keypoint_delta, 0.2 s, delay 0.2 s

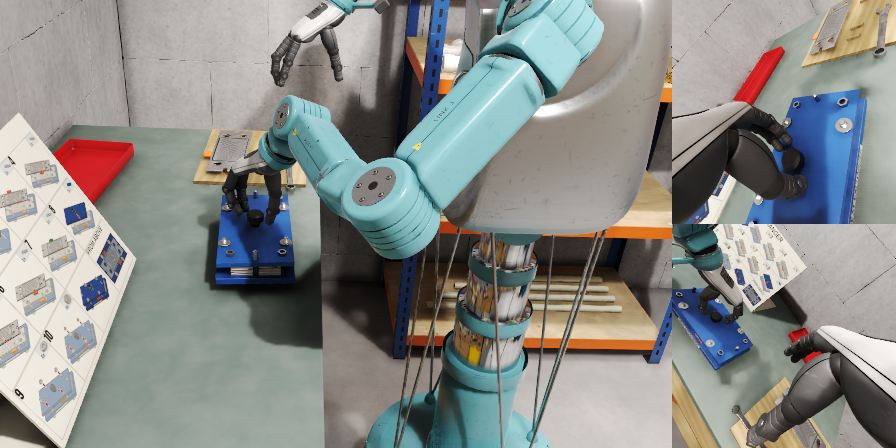R -32 378 1246, 0 100 0, -93 0 -37, 96, tips 15 -12 123, 21 106 124, 4 106 125. L -113 552 1022, 0 100 0, 83 0 -56, 45, tips 15 -17 124, 24 -77 125, 6 -77 125. Base. Camera 635, 2 49 87, 100 -5 0

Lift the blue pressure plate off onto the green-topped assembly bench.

R500500500t500500500i500500500m500499500 L500512500503499497496499502t500500500i500500500m500501500 B500500500
